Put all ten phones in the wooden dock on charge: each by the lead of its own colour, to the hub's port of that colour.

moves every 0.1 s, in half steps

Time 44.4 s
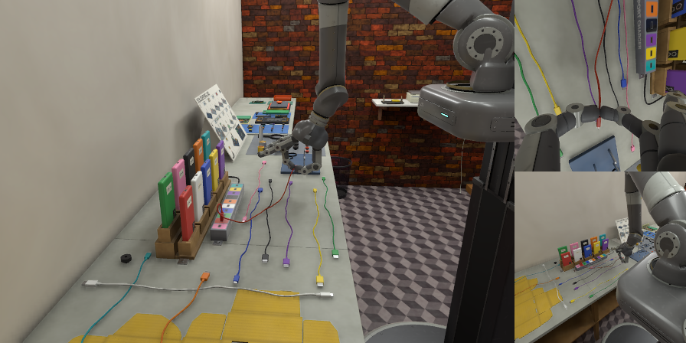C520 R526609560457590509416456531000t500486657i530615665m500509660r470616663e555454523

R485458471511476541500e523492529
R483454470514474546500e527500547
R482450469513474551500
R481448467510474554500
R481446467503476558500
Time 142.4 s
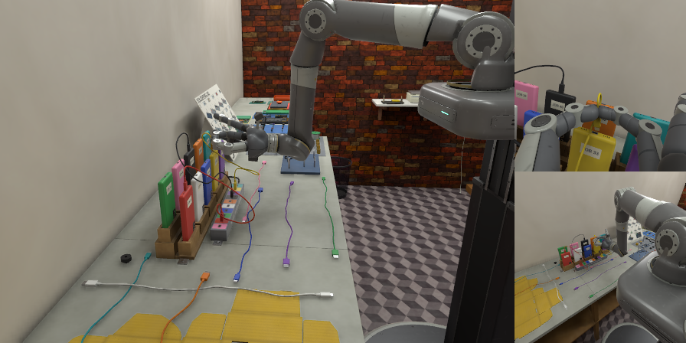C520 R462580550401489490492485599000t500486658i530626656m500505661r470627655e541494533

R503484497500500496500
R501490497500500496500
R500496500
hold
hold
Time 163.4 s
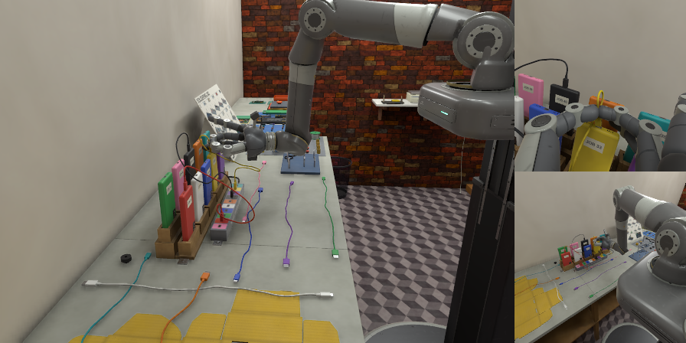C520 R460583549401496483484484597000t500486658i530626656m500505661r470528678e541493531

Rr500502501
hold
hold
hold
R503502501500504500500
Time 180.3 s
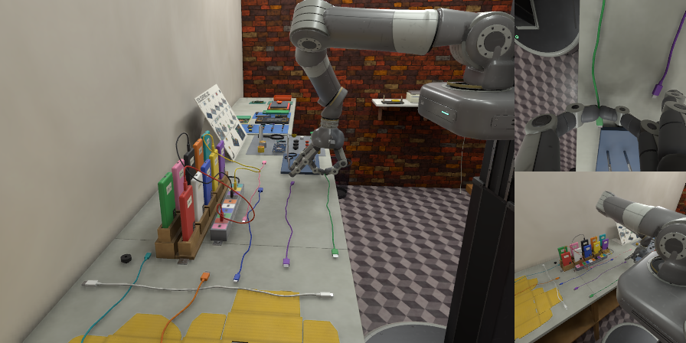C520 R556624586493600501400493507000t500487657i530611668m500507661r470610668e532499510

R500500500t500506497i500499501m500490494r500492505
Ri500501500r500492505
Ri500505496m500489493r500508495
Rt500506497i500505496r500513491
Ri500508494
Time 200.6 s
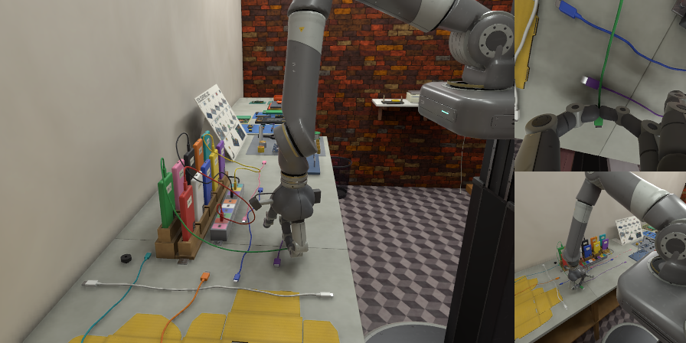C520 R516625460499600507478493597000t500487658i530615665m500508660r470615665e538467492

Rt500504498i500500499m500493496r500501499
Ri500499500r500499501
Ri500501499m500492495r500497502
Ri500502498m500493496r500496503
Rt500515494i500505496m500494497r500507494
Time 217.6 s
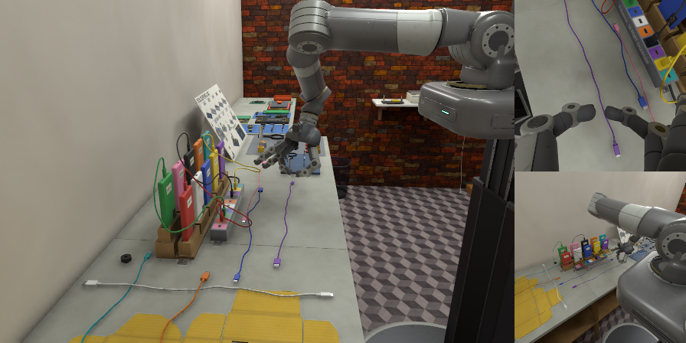C520 R526613557475591466413494548013t500481658i530625657m500517660r470623659e529501496

R503506592550466479500
R500508585549470481500
R499514568540476487500
R498516546529482492500e506558463
R498516527518490497500e506544478
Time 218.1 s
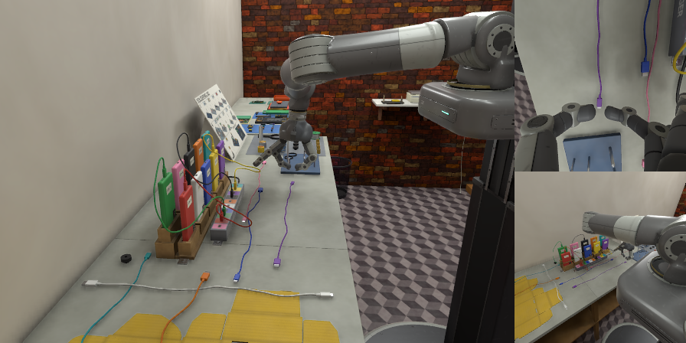C520 R527616578493600498403494523013t500481658i530625657m500517660r470623659e529519485

R498512512
R499506503504498500500
hold
R499500498
hold
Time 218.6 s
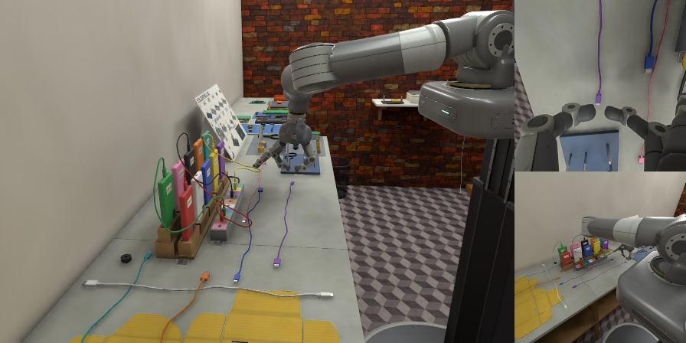C520 R527618579494600502402494521013t500481658i530625657m500517660r470623659e530522483

R499506498
R497518493
R496532486498498501500
R495542485
R497544488e506530493
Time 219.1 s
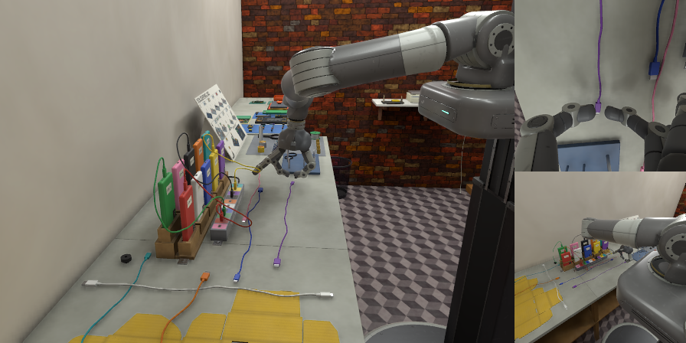C520 R526625577494600501402494520013t500481658i530625657m500517660r470623659e530525483

R499538492
R500528496
R500518500
R500510500
hold
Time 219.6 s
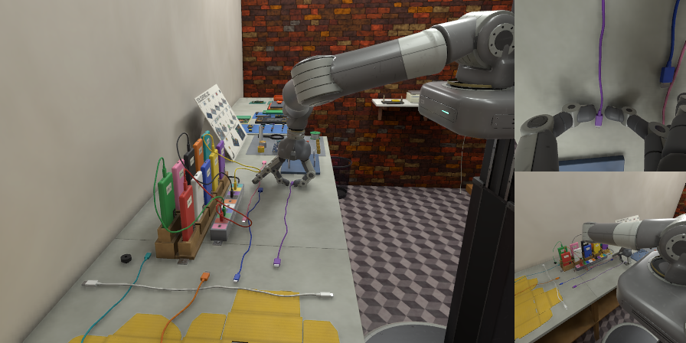C520 R526631576494600501402494520012t500481657i530625657m500517660r470623659e531529482

hold
Rt500502501m500497500r500502498
Rt500504501m500495500
hold
R498504501t500503501m500495500
Rt500503501m500495500
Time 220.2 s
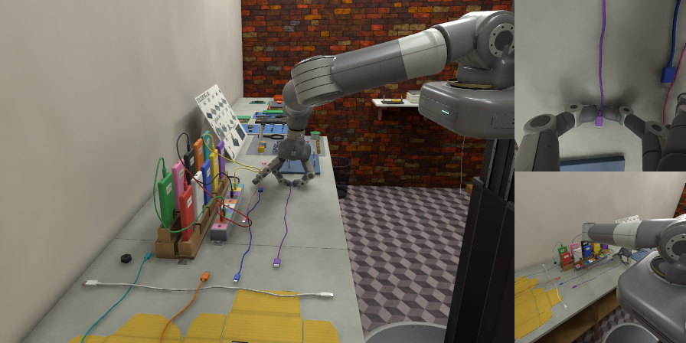C520 R527631576494600501402494520004t500485657i530625657m500512660r470622659e531529482

Rt500503501m500495500
Rt500503501m500495500
Rt500503501m500495500
Rt500500499m500497498
Rt500502499i500497503m500494497r500501499
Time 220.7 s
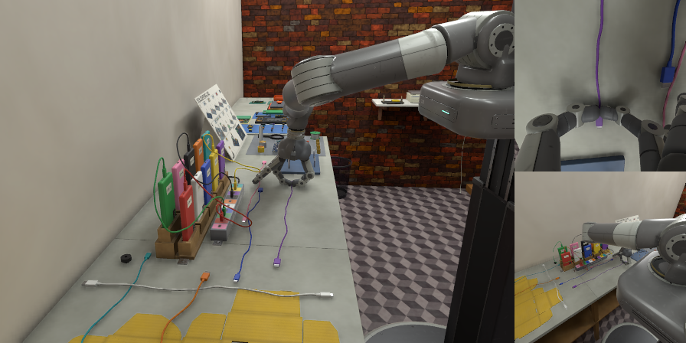C520 R526631576494600501402494520000t500487658i530625657m500508661r470622659e531529482

Ri500495505r500499500
Rt500503499m500494497r500499501
Ri500497502
hold
Ri500499501r500501499
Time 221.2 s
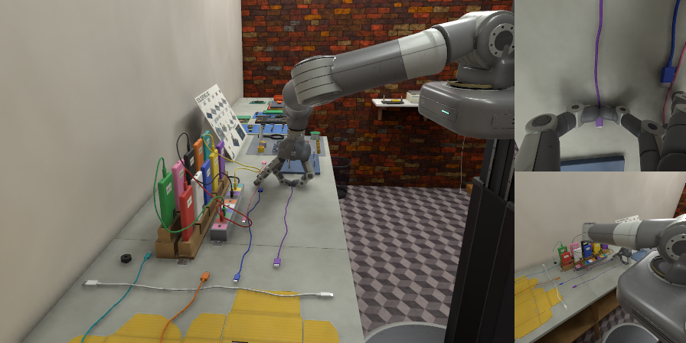C520 R526631576494600501402494520000t500487657i530619661m500508660r470620661e531529482

Ri500497502
hold
Rt500504499i500498502m500493496r500498501
R498498501i500497502m500492496r500497502
R498490501t500503499m500494497r500496503
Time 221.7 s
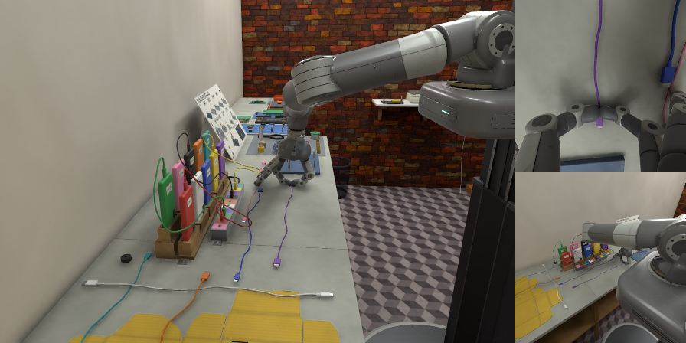C520 R526631576494600501402494520000t500487657i530618663m500508660r470618663e531529482

R500480500i500501499r500497503
R500472500i500505496r500497503
R500474500t500504498i500506496m500493496r500496503e498490496
R500480500i500502498r500499501
Rt500505498i500499500m500492495r500499501
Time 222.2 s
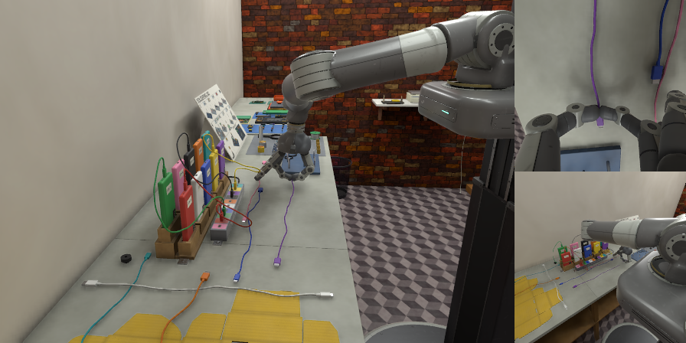C520 R526625576493600501402493520000t500487657i530615665m500507660r470613666e530526481

R500496500i500497502m500491494r500497502
Rt500506497i500492505m500490494r500497502
Ri500492505m500489494r500497502
Ri500492505m500489493r500499500
Ri500492505
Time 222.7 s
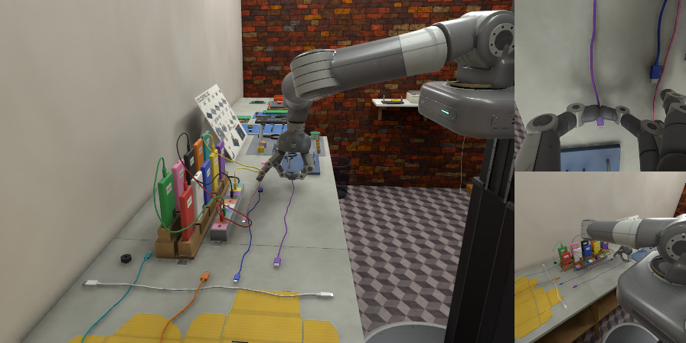C520 R526625576493600501402493520000t500487658i530607670m500507661r470607671e530525481

Ri500492505r500501499
Ri500507495r500505497
Ri500513492r500505497
Ri500513492
Ri500512491r500505496
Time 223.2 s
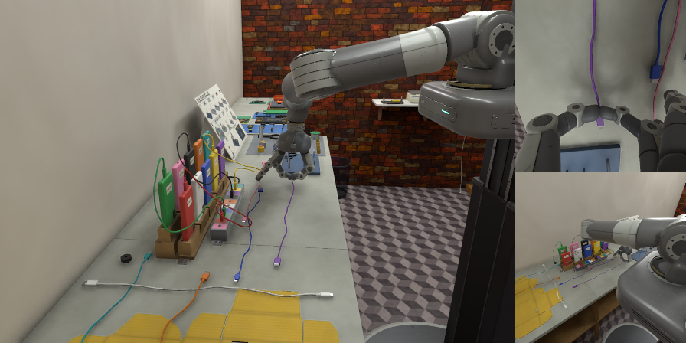C520 R526625576493600501402493520000t500487658i530613666m500507661r470608671e530525481

Ri500508493r500505496
Ri500508493
Ri500509493
Rr500505496
hold
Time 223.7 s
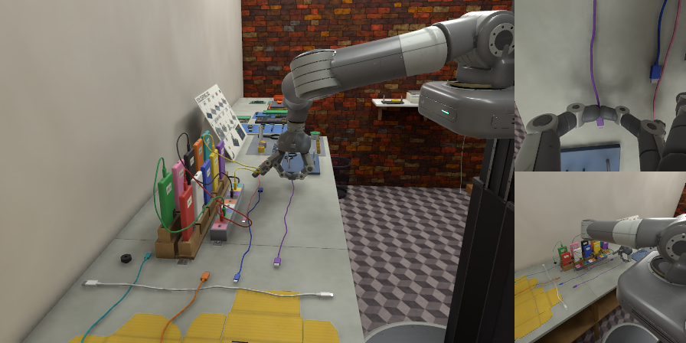C520 R526625576493600501402493520000t500487658i530625657m500507661r470607671e530525481

hold
hold
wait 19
R503492501
R507482506498502501500
R520466515492506501500
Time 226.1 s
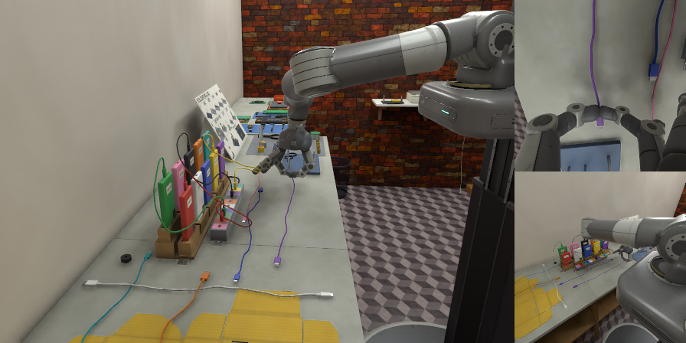C520 R527622577493600500403493521000t500487658i530626656m500507661r470606671e530524482

R534450529486512502500
R549436544480518504500e497444589
R562428552475524507500
R566426557471528508500
R565426559471532508500
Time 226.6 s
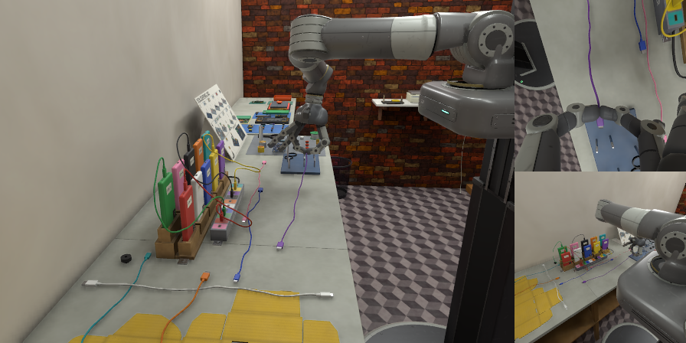C520 R542603589485597481410495543000t500487658i530626656m500507661r470606671e531507508

R563428560473536509500e543430625
R557430556474538511500e552438615
R548430551475540513500
R535436546479542516500
R506448528478542520500
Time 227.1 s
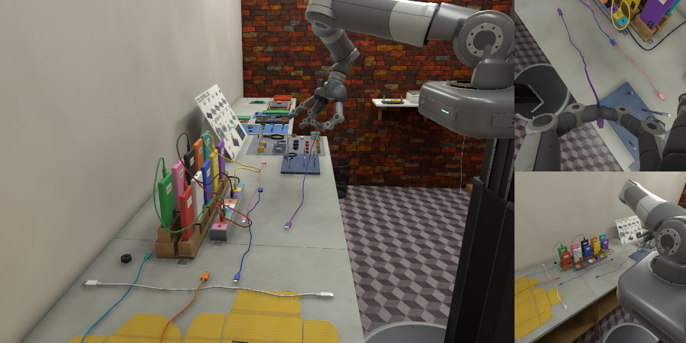C520 R554585603463588469433498574000t500487658i530626656m500507661r470606671e545487537

R471460508477542523500
R434472489480540528500e528454514
R408484474481538532500e512464497
R398490466484536533500e507468491
R397492464484534533500e503472488
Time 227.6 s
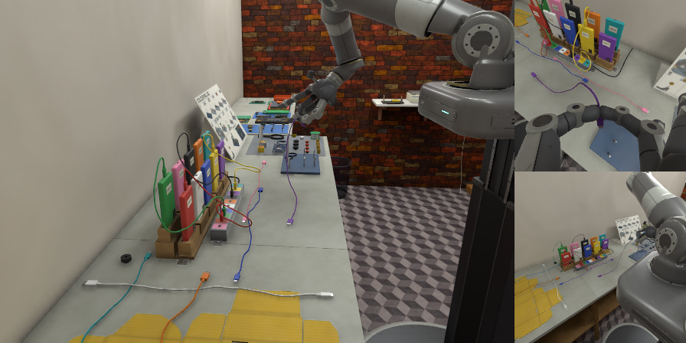C520 R532578598430567474465500594000t500487658i530626656m500507661r470606671e553475542

R398496461485530535500e501478487
R400496460486530534500e500482489
R399496458486528534500e497488488
R399496458489528535500e496496491
R399498457489528535500e495502493
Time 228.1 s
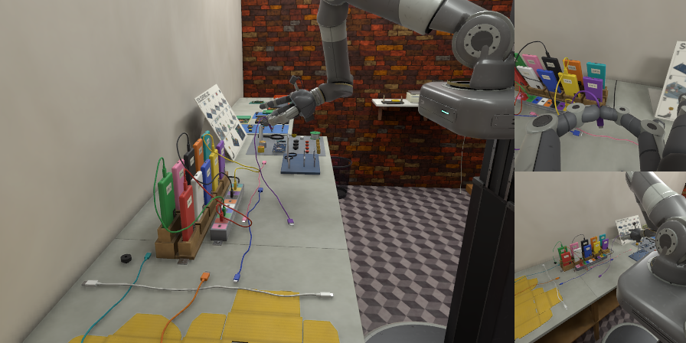C520 R503576588408538489491505599000t500487658i530626656m500507661r470606671e552471538

R398496455488528538500e492510497
R397498453490526537500e488520498
R399500457491524534500e487530499
R406504464493522529500e484536498
R418510472495516524500e481542495
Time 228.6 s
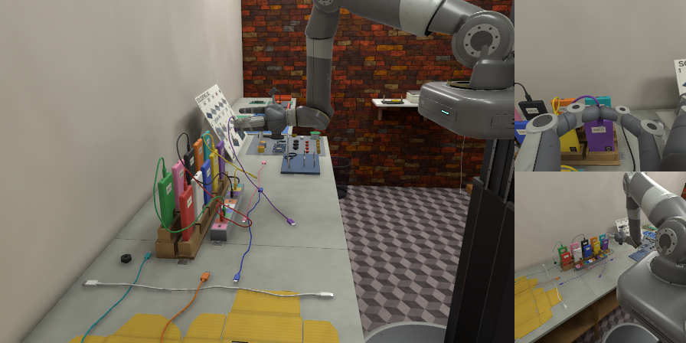C520 R476574578401507508509515598000t500487658i530626656m500507661r470606671e549476537

R435514485497510514500
R449518494499506507500
R469514498
R482510499
R493506499
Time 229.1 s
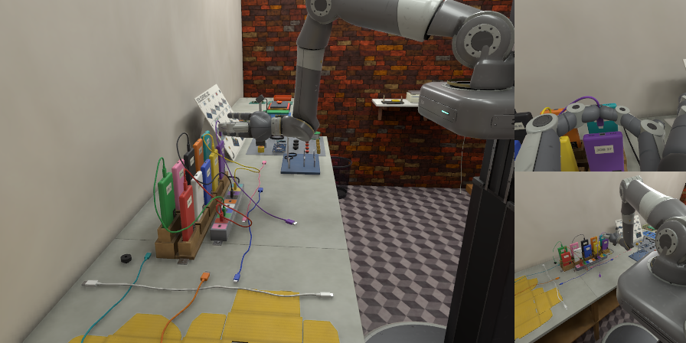C520 R466577577401502512512516598000t500487658i530626656m500507661r470606671e546483536

R497502499
hold
hold
hold
hold
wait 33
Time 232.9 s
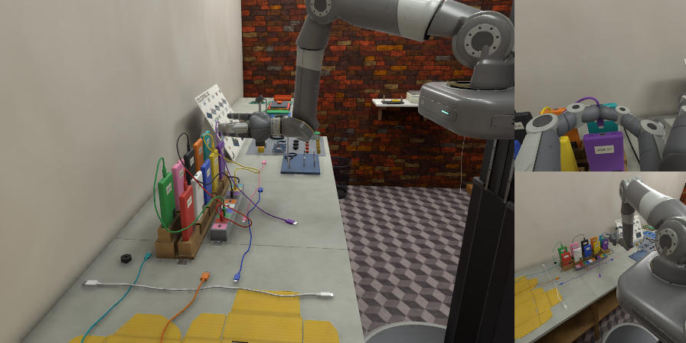C520 R466578576401502512512516598000t500487658i530626656m500507661r470606671e546484536

hold
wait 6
R500506500
R501510502
R503510501501502502500
R502510499
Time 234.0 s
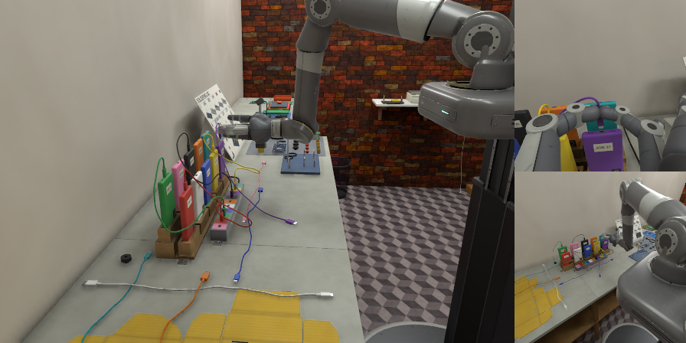C520 R466579577401501513513516598000t500487658i530626656m500507661r470606671e546485537

R502512499501502502500
R500510500
R498508501
R496506500
R497508499
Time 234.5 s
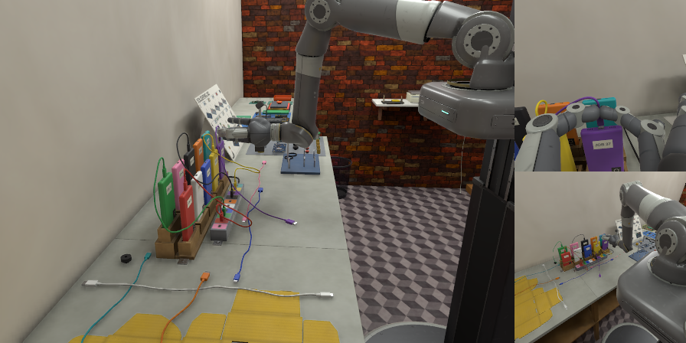C520 R465582577401500513513516598000t500487658i530626656m500507661r470606671e545488538

R500510500
R500512500
R502516499r500505496
R502518499
R502520499e496518500
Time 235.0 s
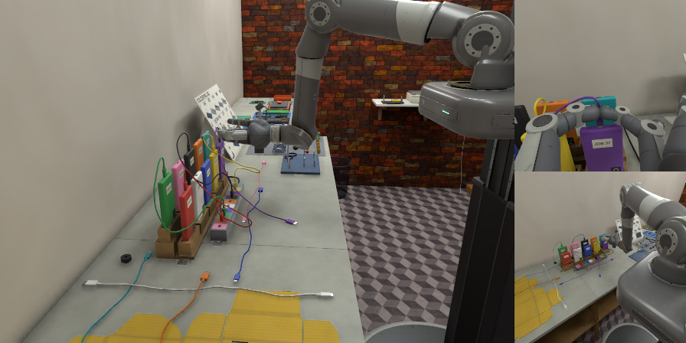C520 R465583577401500513513515598000t500487658i530626656m500507661r470606672e545490538

R502524499e496520500
R501522497r500505497e496520502
R498502501500500500500
R500502500499500498500
hold
